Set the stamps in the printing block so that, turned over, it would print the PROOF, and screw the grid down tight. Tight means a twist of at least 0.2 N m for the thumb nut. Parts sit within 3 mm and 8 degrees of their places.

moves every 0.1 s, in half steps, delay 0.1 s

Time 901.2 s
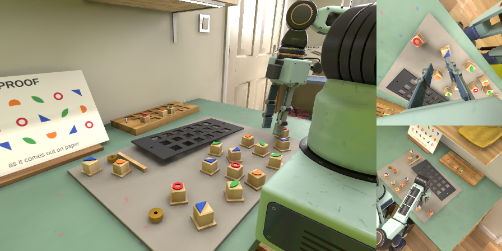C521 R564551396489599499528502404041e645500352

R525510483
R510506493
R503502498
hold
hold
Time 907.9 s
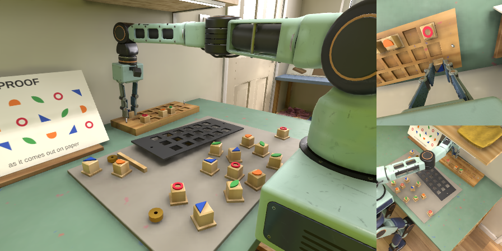C521 R442557456491599506436499423033e522492403

R500496500
R500486500
R500474500
R500468500
R501470497
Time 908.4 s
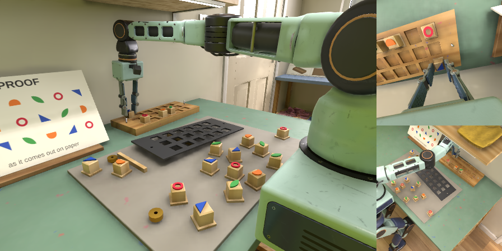C521 R442553456491599506436499423032e522489403

R504480492
R514490481500500500508
R531496460499498498500e558500526
R544498439e578498530
R553500425496498498500e587496526
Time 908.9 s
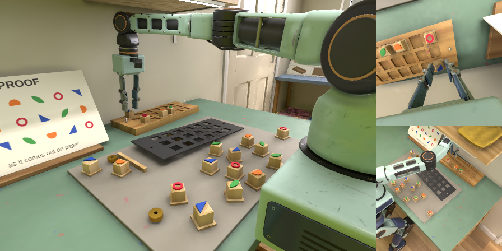C521 R447549449492599507437500423041e534487407

R559500416495496496500e586496520
R558500415495496496500e574492513
R556502414495496496500e566494509
R551502410495496496500e554494505
R545500409494496494500e544492501
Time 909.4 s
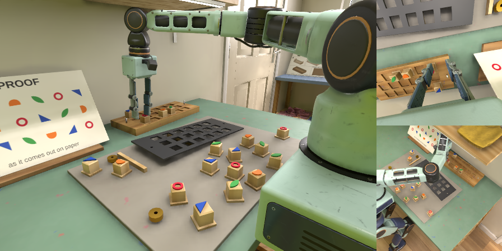C521 R462549427494600505439500421041e555485411

R534500404494498494500e524496500
R522500401494498494500e512494499
R506502397494496494500e490496499
R490502399495496496500e470496498
R473502403495496496500e449496496
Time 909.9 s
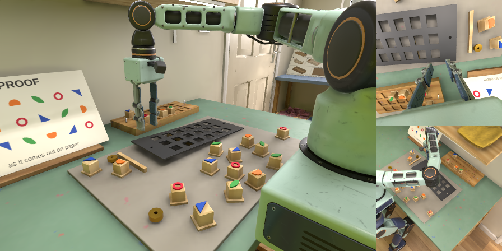C521 R468550400497600502442500419041e556483410

R458500405e432496493
R445500414498496497500e423498489
R436500420e414498483
R432502428497496499500e415498478
R428504433e414500473
